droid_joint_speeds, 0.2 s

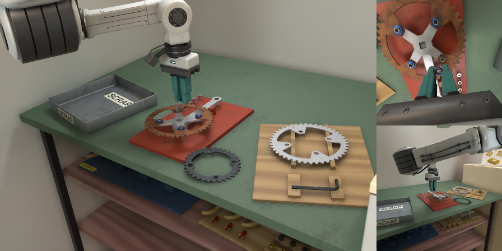R joints -81 74 92 105 -74 -93 -38, 710 188 89, -1 0 -100, -25 97 0, 16. Torso joints 524. Base. Camera 131 -680 575, 49 72 -48, 80 -60 -9

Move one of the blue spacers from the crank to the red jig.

[0.58, 0.03, -0.12, -0.53, -0.03, 0.04, -0.04, 1.00, 0.001, 0.000, 0.000, 0.00]
